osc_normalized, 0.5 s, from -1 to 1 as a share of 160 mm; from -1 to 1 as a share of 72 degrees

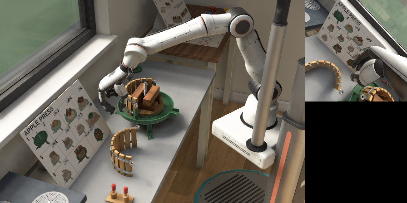R 373 582 201, -11 -11 -99, 71 69 -15, 21, tips 21 45 176, 34 88 178, 9 88 178, -14 58 92, -31 56 82. Base. Camera -811 1271 1148, 67 -50 -56, -60 -80 0

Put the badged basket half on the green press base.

[-0.421, 0.416, -0.265, -0.008, 0.009, 0.063, 0.68, 0.000, 0.000, 0.000, 0.000, 0.000, 0.000, 0.000, 0.000, 0.000, 0.000, 0.000, 0.000, 0.002, -0.007, 0.013, 0.000, 0.000, 0.000]
